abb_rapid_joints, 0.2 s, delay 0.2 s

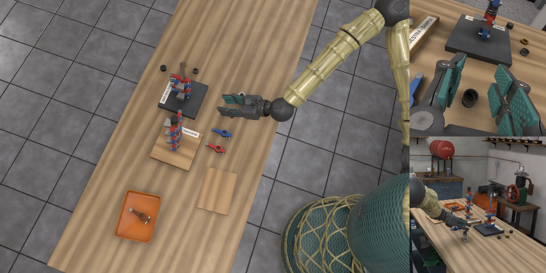R joints 134 45 39 126 -147 -54 -72, 789 -214 67, 87 -1 -50, -1 -100 0, 44. Torso joints 482. Camera 689 436 1364, 9 -36 -93, -94 -35 4
MoveAbsJ [133.6,44.8,38.7,126.1,-146.8,-54.4,-72.5], vmax, fine, tool0;
g_MoveTo 44.0;
Set_torso [481.9];

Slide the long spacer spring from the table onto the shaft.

MoveAbsJ [131.2,44.8,38.2,126.5,-150.2,-55.2,-70.2], vmax, fine, tool0;
